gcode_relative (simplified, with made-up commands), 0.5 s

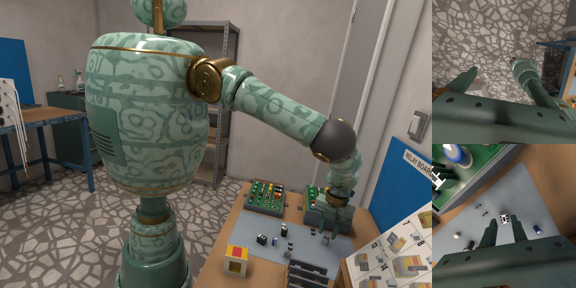R 314 -548 47, 1 -1 -100, -5 -100 1, 30. L 365 436 439, 0 -1 -100, 0 -100 1, 110. Base. Camera -448 -634 554, 74 59 -32, 64 -77 7

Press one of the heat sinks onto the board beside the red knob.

T1 G91 G1 X-0.9 Y-0.7 Z-20.5
